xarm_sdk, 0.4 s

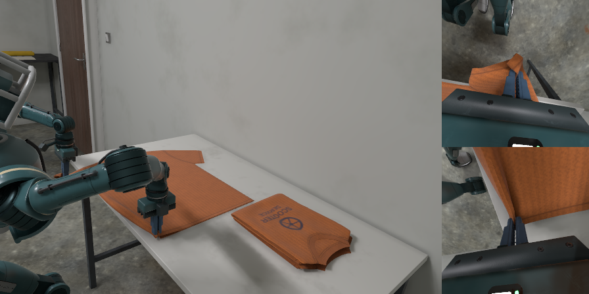R 410 -247 832, -1 0 -100, 100 -1 -1, 4. L 289 261 848, -7 0 -100, 1 100 0, 4. Base. Camera -58 -1034 1491, 63 69 -37, 76 -65 8
right.set_servo_cartesian([409.8, -247.0, 832.2, -179.7, 0.1, 89.5])
right.set_gripper_position(34)
left.set_servo_cartesian([289.5, 260.6, 847.8, -179.9, -4.1, 179.3])
left.set_gripper_position(33)
base.move(0.0, 0.0, 0.0)

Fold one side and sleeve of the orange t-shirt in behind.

right.set_servo_cartesian([386.6, -246.3, 832.1, -179.5, 0.1, 89.5])
right.set_gripper_position(50)
left.set_servo_cartesian([266.7, 260.7, 847.8, -180.1, -7.9, 179.3])
left.set_gripper_position(52)
